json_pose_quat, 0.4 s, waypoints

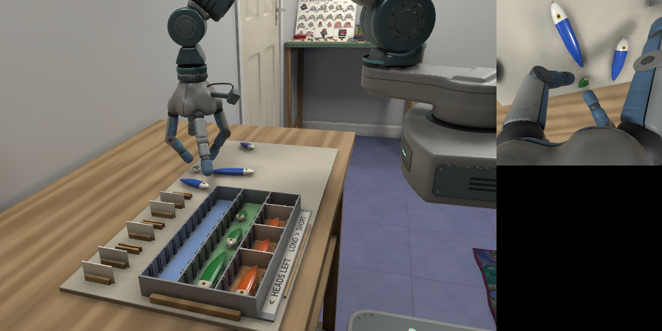R 582 41 47, 0 0 -100, 86 51 0, 28, tips 0 -23 157, 122 0 140, 0 23 157, -122 0 140. Base. Camera 235 796 370, 28 -88 -39, -96 -29 -4
{"arm": {"position": [0.582, 0.041, 0.047], "rotation": [0.002, -0.497, -0.868, 0.000], "gripper": 0.028, "thumb": [0.000, -0.023, 0.157], "index": [0.122, 0.000, 0.140], "middle": [0.000, 0.023, 0.157], "ring": [-0.122, 0.000, 0.140]}, "base": [0.000, 0.000, 0.000]}

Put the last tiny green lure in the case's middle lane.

{"arm": {"position": [0.587, 0.051, 0.030], "rotation": [0.002, -0.490, -0.872, 0.000], "gripper": 0.025, "index": [0.121, 0.000, 0.141], "middle": [0.000, 0.022, 0.157], "ring": [-0.121, 0.000, 0.141]}}
